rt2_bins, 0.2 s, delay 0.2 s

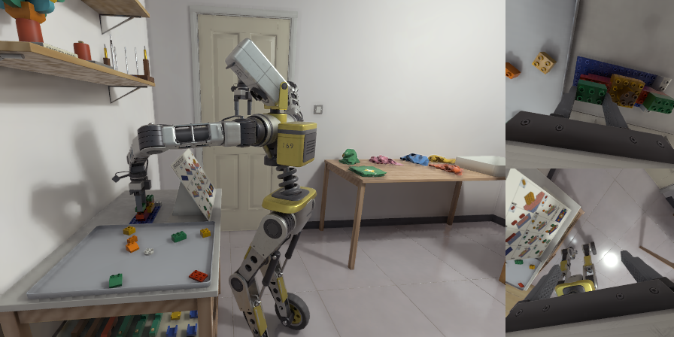R 345 -205 466, 0 0 -100, 0 -100 0, 110. L 484 366 77, 0 -1 -100, 66 -75 1, 46. Base. Camera -447 936 503, 52 -82 -25, -84 -54 1

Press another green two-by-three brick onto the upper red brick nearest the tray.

0 128 128 128 128 128 128 0 128 128 128 128 128 128 171 128 128 128
